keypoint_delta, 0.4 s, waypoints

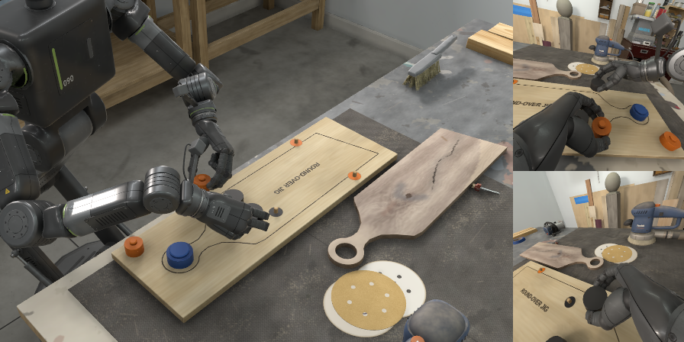R -9 882 917, 39 70 59, 83 0 -55, 45, tips 15 14 125, 23 74 125, 6 74 125, -10 41 58, -21 41 53. L -118 883 1026, -33 70 -63, -88 0 47, 34, tips 15 -20 124, 24 -69 125, 7 -69 126, -10 -41 58, -21 -41 53. Base. Camera 977, 0 64 77, 100 0 0

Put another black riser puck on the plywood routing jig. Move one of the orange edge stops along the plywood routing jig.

R547504569507502493485502511t500510499i499494499m500495499r500501498l500501498 L561500574530500481506500503t500493499i500504499m500504499r499498499l501501501 B500500500
